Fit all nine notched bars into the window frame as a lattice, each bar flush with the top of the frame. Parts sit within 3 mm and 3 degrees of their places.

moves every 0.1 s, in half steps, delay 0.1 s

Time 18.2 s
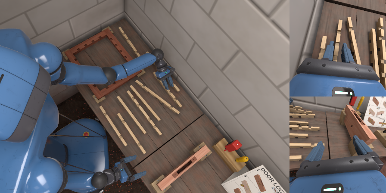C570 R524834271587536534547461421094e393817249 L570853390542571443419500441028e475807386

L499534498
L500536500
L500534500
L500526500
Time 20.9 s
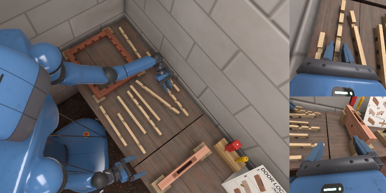C570 R524834271587536534547461421094e393817249 L571861389542571443419500441028e476806386

L531490458
L531498458
L528500462
L522504472
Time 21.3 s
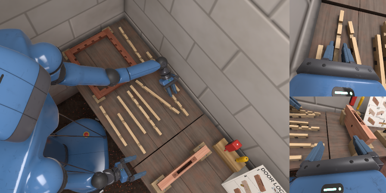C570 R524834271587536534547461421094e393817249 L577859380541571443419500441028e480804382

L513514480
L506520490
L503520496
L502514499
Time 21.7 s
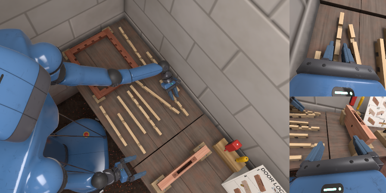C570 R524834271587536534547461421094e393817249 L580862376542571443419500441028e483802381

L500510500
hold
hold
L498500501500500500472
hold
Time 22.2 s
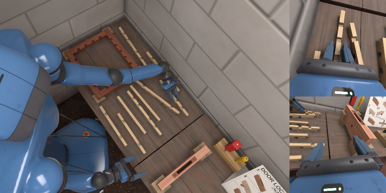C570 R524834271587536534547461421094e393817249 L580864376542571443419500441028e484801381

hold
hold
hold
hold
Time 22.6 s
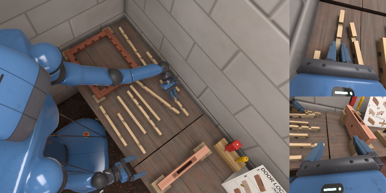C570 R524834271587536534547461421094e393817249 L580864376542571443419500441015e484801381

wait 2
R500500500503500501500 L500488500
R500500500504502503500 L500472500
R499500498505504502500 L500448500
R497500499508504503500 L495430503500496500500
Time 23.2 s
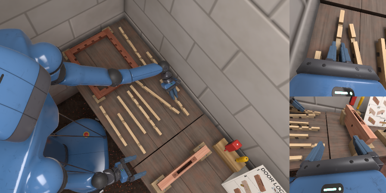C570 R524834271586537534547463420094e393818249 L580862376542571443419500441015e483802381

R498500501511504504500 L479438517500486500500
R500498500511504504500 L461458530500474500500
R500498500511504504500 L454480538497468499500
R500498500509504505500 L451494542497466499500
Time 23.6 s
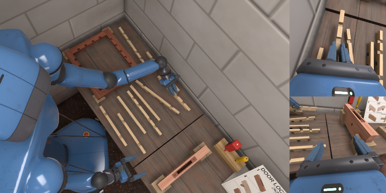C570 R524834271587536534546470416094e393817249 L575849380547571448426500433015e474810379

R500500500509504505500 L451500542500464500500
R500500500511504504500 L450500540500464500500
R499500498511504504500 L452500539500466500500
R499500498509504505500 L451500542500466500500
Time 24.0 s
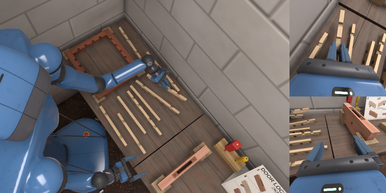C570 R524834271587536534544478413094e393817249 L565849389560571462447500415015e459819375

R498500501509504505500 L450500543500464500500
R500498500510504502500 L450500543500464500500
R500498500510504502500 L450500540500466500500
R500500500509504505500 L450500543500466500500
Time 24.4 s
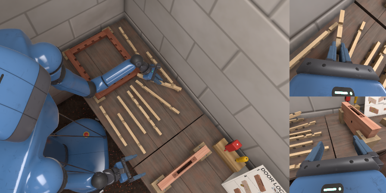C570 R524834271587536534542485410094e393817249 L553849398568571480472500404015e446825371

R500500500509504505500 L449500541500466500500
R500500500511504504500 L450500540500466500500
R500500500511504504500 L455500535500470500500
R500500500509504505500 L464500531500474500500
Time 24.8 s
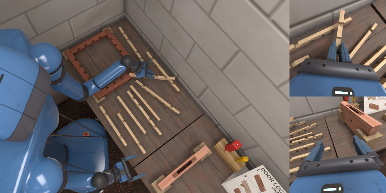C570 R524834271587536534539494408094e393817249 L542849407571571498497499400015e436827366

R500500500506504504500 L475500521501482502500
R500500500505502502500 L484500512501490502500
hold
L499500503
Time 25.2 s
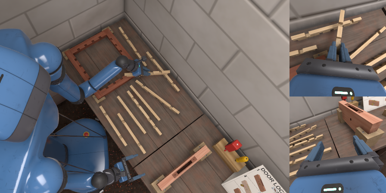C570 R524834271587536534537500407094e393817249 L536849412570571508512500401015e432828363

hold
hold
hold
B499497508
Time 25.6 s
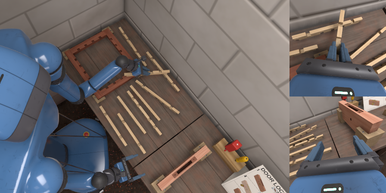C570 R524834271587536534537500407094e393817249 L536849413570571508512500401015e432828363

B498493521
B497489536
B496486548
B496482558
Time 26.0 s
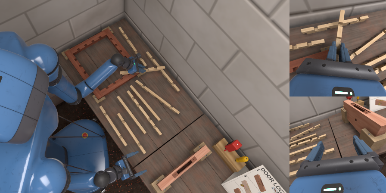C570 R525834277584536541544500410094e396817246 L526849419569571514520500402015e428828362

B495480565
B495479570
B495478572
B495479570
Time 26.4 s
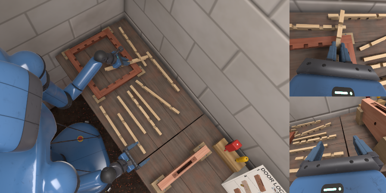C570 R527834291574536557561500421094e406817235 L499849431565571527539500408015e415828356

B495481564
B496483555
B497486545
L500500500 B498491533
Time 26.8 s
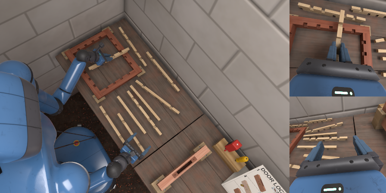C570 R526834305562536570575500434094e418817227 L473849437559571539556500417015e404828346

B499495518
hold
hold
hold
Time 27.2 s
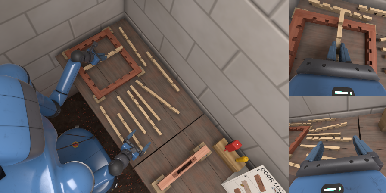C570 R526834308558536573578500437094e423817225 L466849438557571542560500420015e400828343

hold
hold
L497508499
L495518503500498500500
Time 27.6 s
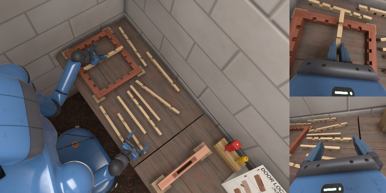C570 R526834308558536573578500437094e423817225 L466849438557571542559500420015e400828343

L493528504
L494532501
L496526500502500499500
L498514501
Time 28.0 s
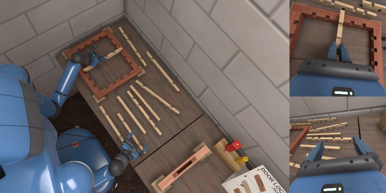C570 R526834308558536573578500437094e423817225 L465855438556571542560500420015e400828342

hold
hold
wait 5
L499502498
L498506496
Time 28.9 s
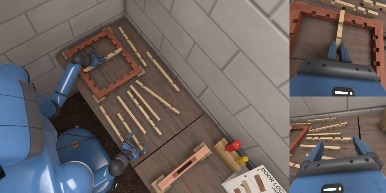C570 R526834308558536573578500437094e423817225 L465856438557571543560500420015e399828341

L496508497
L497508499
L499510498
L500510500
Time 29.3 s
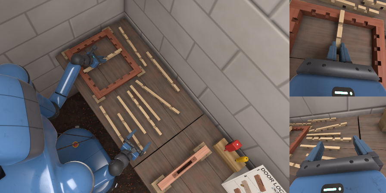C570 R526834308558536573578500437094e423817225 L465858438557570543560500420015e399828341

L500510500
L500508500
L499508498
L499508498
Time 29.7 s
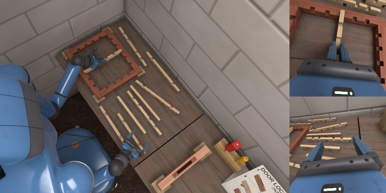C570 R526834308558536573578500437094e423817225 L465860438557571543560500420015e399828340

L500510500
L500510500
L500510500
L500510500
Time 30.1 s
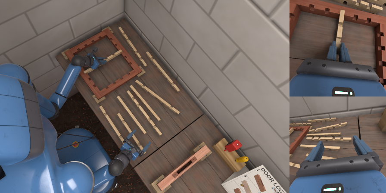C570 R526834308558536573578500437094e423817225 L465862438557571543560500420015e399828340

L500506500
hold
L500500500
hold
hold
L500500500500500500513
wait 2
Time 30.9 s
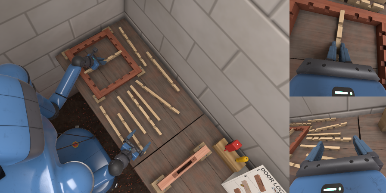C570 R526834308558536573578500437094e423817225 L465864438557571543560500420015e399828340

hold
hold
hold
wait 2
R500502504498496501500 L500488500
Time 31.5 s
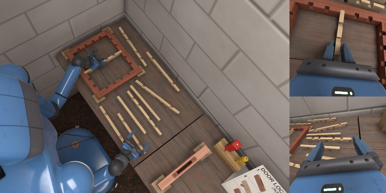C570 R526834308558536573578500437094e423817225 L465864438557571543560500420028e399828340

R500504513498492501500 L499474498
R501506524496484502500 L499452498
R500510536494476505500 L502434495
R499512543492470506500 L514430473502502495500
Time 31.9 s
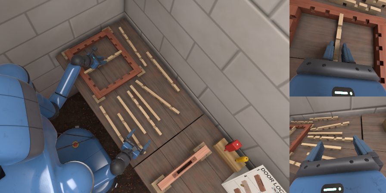C570 R526835311553538576582500443094e425819227 L464858437556571543560500420028e399828340

R497516548491468504460 L523440447506506490500
R496514546491466504460 L527458424510510488500
R498514546491466504460 L532470411511512486500
R498514546490466503500 L530476407510512484500
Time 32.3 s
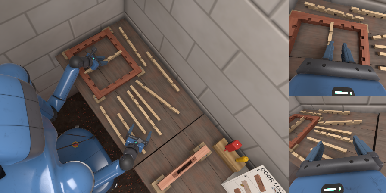C570 R525838322532545583593500464094e437825234 L469845427562566543557500418028e396829334

R498514546490466503500 L525478405509512482500
R498514546490466503500 L518478404509512482500
R498514546489466501500 L511478403509512482500
R497514544489468501500 L503476405509514482500
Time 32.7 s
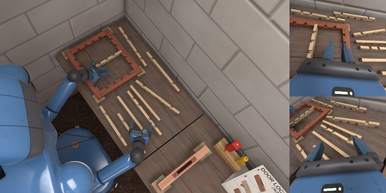C570 R525841332509552585599500489094e452828242 L474840406573554542550500413028e385827319

R499514543489468501460 L498476405508514480500
R498514541488466499460 L495480418507512483500
R499514543490466498467 L494484434506508486500
R499516543490468498500 L498488454504506489500
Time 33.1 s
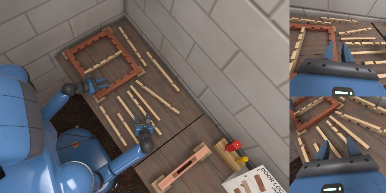C570 R524845341488559580599500515054e467828251 L474835386583541538541500409028e370821307

R501516542489468496500 L499494471502504495500
R500514540489466496500 L500498487
R500512540491468495500
R501512535491470495500
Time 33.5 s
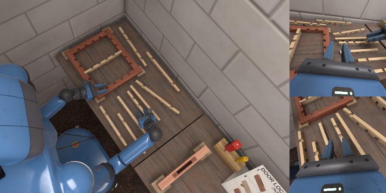C570 R524848351470565570592500539028e480825262 L473834379586536536539500408028e363817304

R502510530493474495500
R502508526496480495500
R501508520496484497500
R501510511497490499500
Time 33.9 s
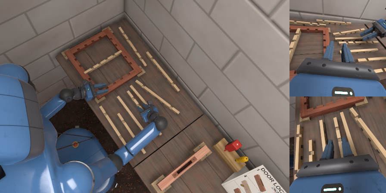C570 R525851358459569559582500557028e488821271 L473834379586536536539500408028e363817304

R500510504
R500508500
hold
hold
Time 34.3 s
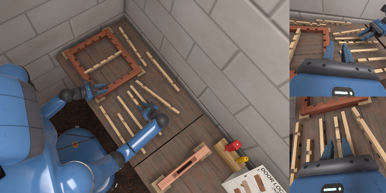C570 R525853360457570557580500561028e490819274 L473834379586536536539500408028e363817304

hold
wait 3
R500512500
R500526500
R500534500
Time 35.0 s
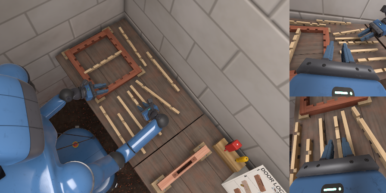C570 R525854359457570557580500560028e490819273 L473834379586536536539500408028e363817304

R500536500
R500532500
R500526500499500498500
R500518500
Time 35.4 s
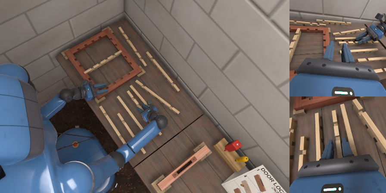C570 R525861360457570557580500560028e490820273 L473834379586536536539500408028e363817304

R500510500
hold
R500500500
R500500500500500500472
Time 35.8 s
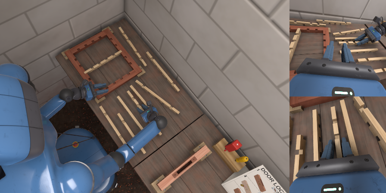C570 R525864360457571556580500560028e490819273 L473834379586536536539500408028e363817304

hold
hold
hold
hold
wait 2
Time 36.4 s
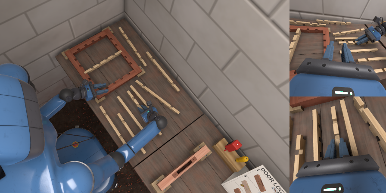C570 R525864360457571556580500560015e490819273 L473834379586536536539500408028e363817304

hold
R500486500
R500472500
R500448500
R501430497500502500500
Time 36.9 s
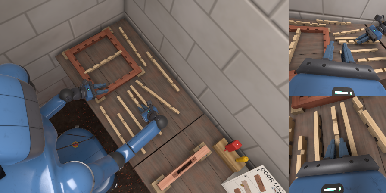C570 R525861360457571556580500560015e490820273 L473834379586536536539500408028e363817304

R508438485500514500500
R515460471501528502500
R518480464501534502500
R520492463500534500500
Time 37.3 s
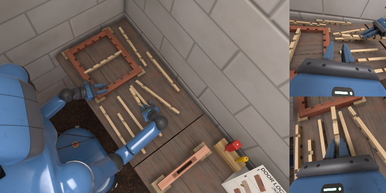C570 R527849356464571561586500551015e487821270 L473834379586536536539500408028e363817304

R522500463500534500500
R520500463500534500500
R520500463500536500500
R520500463500536500500
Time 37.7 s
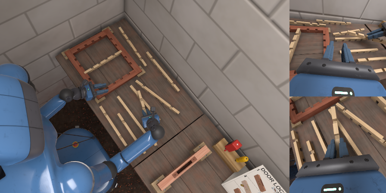C570 R531848348481571568596500527015e480825262 L473834379586536536539500408028e363817304

R522500463500534500500
R522500463500534500500
R517500467499530498500
R515500472499524498500
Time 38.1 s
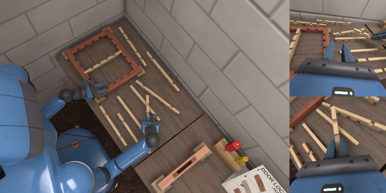C570 R536848340500570571600500500015e472827255 L473834379586536536539500408028e363817304

R511500481500518500500
R505500488500510500500
R502500495500504500500
hold
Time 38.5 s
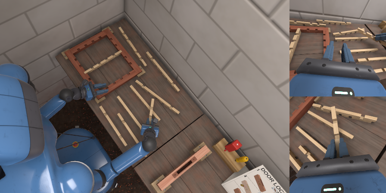C570 R538848335510570570599500486015e468828252 L473834379586536536539500408028e363817304

hold
B501501503
B502503510
B505505522
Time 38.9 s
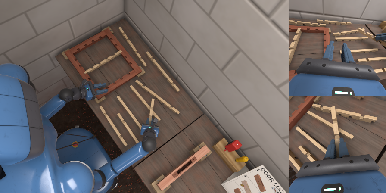C570 R538848336510570570599500486015e468828252 L473834379586536537539500408028e363817304

B507507534
B510510544
L499500503 B511513553
B513514561
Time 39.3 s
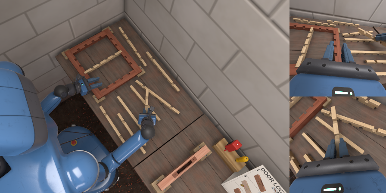C570 R531848355502570571600500498015e470828262 L462834391581536546550500413028e361817304

B514515568
B515517572
B515518575
B515518577
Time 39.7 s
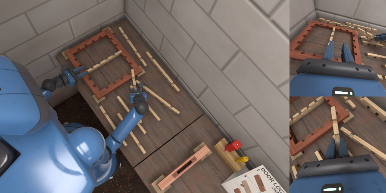C570 R513849388487570570598500519015e473828283 L437834408569536562567500426028e358817302

B515518577
B515517574
B514516570
B513515564
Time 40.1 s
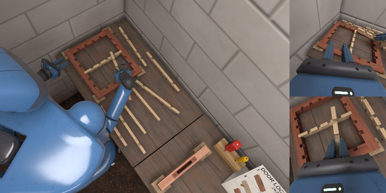C570 R485849419471571565591500541015e471828308 L407834421553536576582500443028e354817299

B512513557
B510511548
B508508538
B505506527
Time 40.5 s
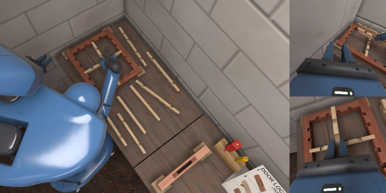C570 R461849436461571559583500555015e465828325 L383834425540536584590500457028e352817296

B503503517
hold
hold
hold
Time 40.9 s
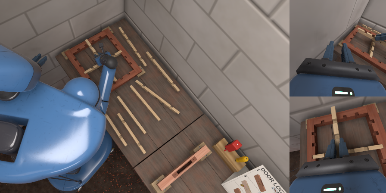C570 R455848440458571557581500559015e462828331 L378834425536536586592500461028e351817295

hold
hold
R492508502
R485520501500498500500
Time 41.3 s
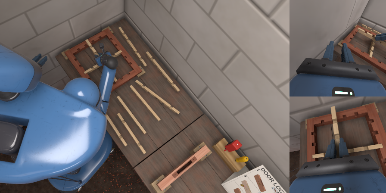C570 R455849440458570557581500559015e463828330 L378834425536536586592500461028e351817295

R485528501
R489532501500498500500
R494524501
R496514500
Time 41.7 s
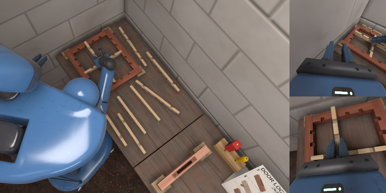C570 R452855440457570557580500560015e462828329 L378834425536536586592500461028e351817295

R497506499
hold
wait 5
R502502499
R503504501
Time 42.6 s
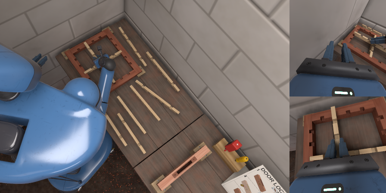C570 R451856440457570557580500560015e462828329 L378834425536536586592500461028e351817295

R503508501499498498500
R502508499
R500508500500500500500
R500510500
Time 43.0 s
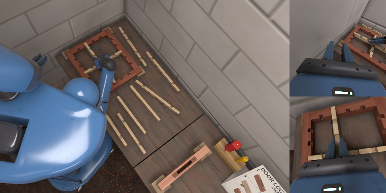C570 R452858440457571556579500561015e462828329 L378834425536536586592500461028e351817295

R500510500
R500510500
R500510500
R499508498
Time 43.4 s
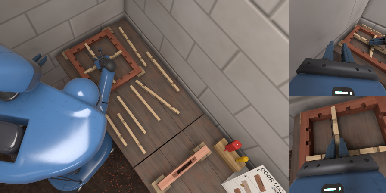C570 R452860440457571556580500561015e462828329 L378834425536536586592500461028e351817295

R499508498
R500510500
R500510500
R502510499
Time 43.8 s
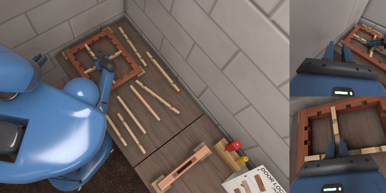C570 R452862440457571556580500561015e462828329 L378834425536536586592500461028e351817295

R502508499
R500502500
hold
hold
